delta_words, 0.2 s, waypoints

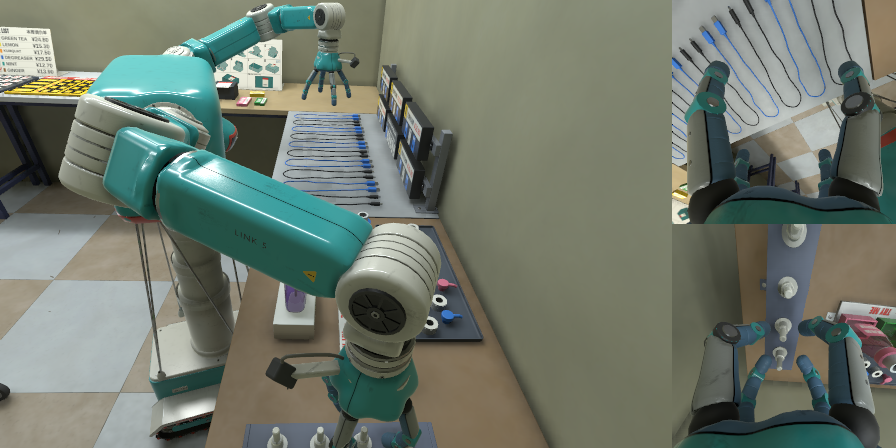R 51 403 199, 0 100 0, 60 0 80, 44, tips 0 -28 123, 29 0 123, 0 30 123, -29 0 123. L -15 309 1146, 0 100 0, 31 0 -95, 126, tips 0 73 123, 73 0 123, 0 -73 123, -73 0 123. Base. Camera 602, 3 57 82, 100 -5 0

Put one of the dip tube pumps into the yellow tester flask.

R right 1 down 24 close 18t500510496i484500494m500485495r515500495 L right 0 B500500500
